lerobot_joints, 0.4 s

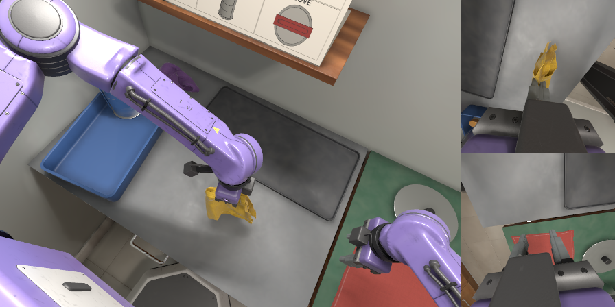R joints 98 67 63 111 -67 -80 -30, 455 -288 152, -1 9 -100, 100 9 0, 46. L joints 104 17 60 106 -63 -74 31, 409 13 160, 1 1 -100, -96 -27 -1, 3. Torso joints 832. Base. Camera 219 -79 798, 40 22 -89, 55 -84 4
{"right_j1.pos": 98.0, "right_j2.pos": 66.8, "right_j3.pos": 62.8, "right_j4.pos": 110.7, "right_j5.pos": -67.4, "right_j6.pos": -79.6, "right_j7.pos": -30.3, "right_grip.pos": 49, "left_j1.pos": 103.9, "left_j2.pos": 16.7, "left_j3.pos": 60.3, "left_j4.pos": 106.4, "left_j5.pos": -63.3, "left_j6.pos": -73.6, "left_j7.pos": 30.8, "left_grip.pos": 3, "t1.pos": 832.5, "forward.pos": 0.0, "left.pos": 0.0, "turn_left.pos": 0.0}

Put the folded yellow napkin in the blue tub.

{"right_j1.pos": 97.9, "right_j2.pos": 66.8, "right_j3.pos": 62.8, "right_j4.pos": 110.6, "right_j5.pos": -67.5, "right_j6.pos": -79.5, "right_j7.pos": -30.3, "right_grip.pos": 49, "left_j1.pos": 110.5, "left_j2.pos": 22.6, "left_j3.pos": 55.5, "left_j4.pos": 113.6, "left_j5.pos": -63.5, "left_j6.pos": -72.3, "left_j7.pos": 48.0, "left_grip.pos": 0, "t1.pos": 833.4, "forward.pos": 0.0, "left.pos": 0.0, "turn_left.pos": 0.0}
